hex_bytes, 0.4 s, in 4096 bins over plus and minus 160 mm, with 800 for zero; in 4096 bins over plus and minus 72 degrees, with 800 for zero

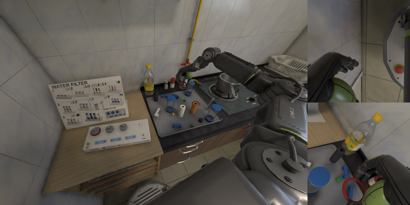R 189 382 566, 1 100 0, -73 1 69, 46, tips 15 16 124, 24 77 125, 6 77 125, -10 41 64, -22 39 58. L -237 956 -185, 54 61 -59, 70 -71 -10, 96, tips 15 12 123, 21 -106 124, 4 -106 125, -13 -107 122, -28 -104 102. Base. Head -25 45. Camera 1443, 0 71 71, 100 0 0

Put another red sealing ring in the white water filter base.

C649AC8FD7F47FC7A18AE800800800800800800800800800800800800800800800800800800800800800000800800800800800800800800800800800800800800800800800800800800
